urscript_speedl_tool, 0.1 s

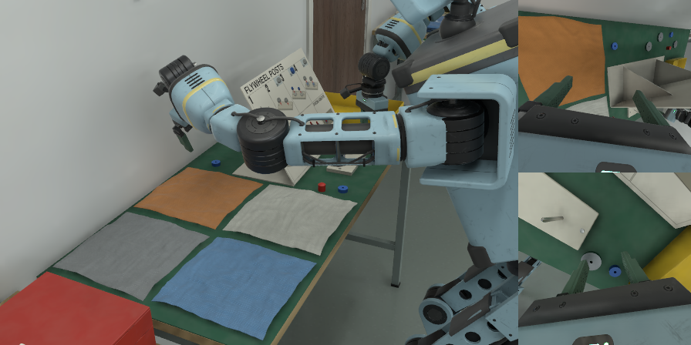R 316 680 1568, 0 100 0, -34 -1 94, 60. L -160 535 1282, 14 85 51, 64 -47 60, 110. Base. Camera 721, -2 46 89, 100 4 0

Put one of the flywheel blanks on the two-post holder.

speedl(in_tool([-0.001, -0.009, 0.000, 0.00, 0.00, -0.14]), a=5) # right
rq_move(116) # right
speedl(in_tool([0.000, 0.000, 0.000, 0.00, 0.00, 0.00]), a=5) # left
rq_move(0) # left
set_base([0.000, 0.000, 0.00])
